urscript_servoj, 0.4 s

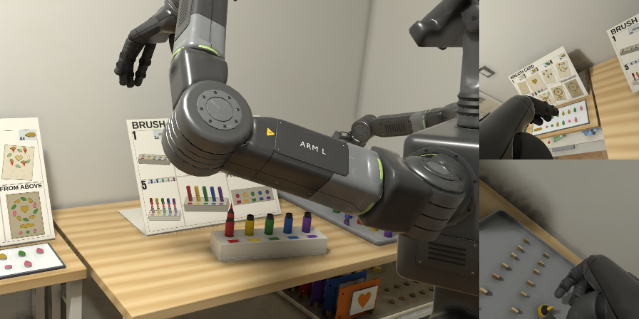R joints 107 70 -120 66 88 -39 22, 554 -605 54, 0 0 -100, 93 -36 0, 13, tips 15 27 124, 15 67 125, 7 43 74, -10 41 66, -21 39 59. L joints 116 49 -61 91 -101 106 -143, 499 280 418, 0 0 -100, -100 0 0, 96, tips 15 12 123, 21 -106 124, 4 -106 125, -13 -107 122, -28 -104 102. Torso joints 236. Base. Camera -176 999 543, 55 -80 -25, -81 -58 8
servoj([1.8645, 1.2294, -2.0932, 1.1519, 1.5415, -0.6763, 0.3766]) # right
rq_move(220) # right
set_thumb([0.015, 0.027, 0.124]) # right
set_index([0.015, 0.067, 0.125]) # right
set_middle([0.007, 0.043, 0.074]) # right
set_ring([-0.010, 0.041, 0.066]) # right
set_little([-0.021, 0.039, 0.059]) # right
servoj([2.0280, 0.8528, -1.0720, 1.5799, -1.7598, 1.8529, -2.4880]) # left
rq_move(0) # left
set_thumb([0.015, 0.012, 0.123]) # left
set_index([0.021, -0.106, 0.124]) # left
set_middle([0.004, -0.106, 0.125]) # left
set_ring([-0.013, -0.107, 0.122]) # left
set_little([-0.028, -0.104, 0.102]) # left
set_torso([0.236])
set_base([0.000, 0.000, 0.0000])

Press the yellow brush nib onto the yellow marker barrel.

servoj([1.7929, 1.2105, -2.0915, 1.1269, 1.5506, -0.6120, 0.3858]) # right
rq_move(223) # right
set_thumb([0.015, 0.029, 0.124]) # right
set_index([0.015, 0.065, 0.125]) # right
set_middle([0.006, 0.043, 0.074]) # right
set_base([0.000, 0.000, 0.0001])
